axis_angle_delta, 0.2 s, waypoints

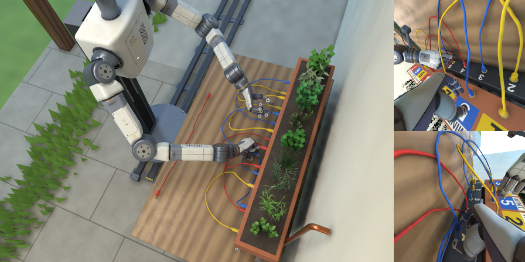R 702 -199 32, 72 -6 -70, 9 100 1, 3, tips 18 33 107, 18 58 108, 7 45 63, -10 43 56, -22 42 51. L 707 -18 169, 99 4 -16, 6 83 55, 27, tips 15 -26 124, 24 -68 125, 6 -68 125, -10 -40 66, -21 -39 59. Base. Camera 746 -736 1422, -23 37 -90, 94 32 -10

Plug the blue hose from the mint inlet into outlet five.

right position: 1.2 -0.1 0.1; rotation: 0.03 0.80 -0.60 4.2; gripper: 0.0; thumb: 0.0 0.6 -0.2; index: 0.1 -0.6 -0.3; middle: 0.0 -0.1 0.1; ring: 0.0 0.0 0.0; little: 0.0 0.0 0.0
left position: 0.0 0.0 0.0; gripper: 2.7; thumb: 0.0 0.0 0.0; index: 0.0 -0.1 0.0; middle: 0.0 0.0 0.0; ring: 0.0 0.0 0.0; little: 0.0 0.0 -0.1
base: 0.0 0.0 0.0
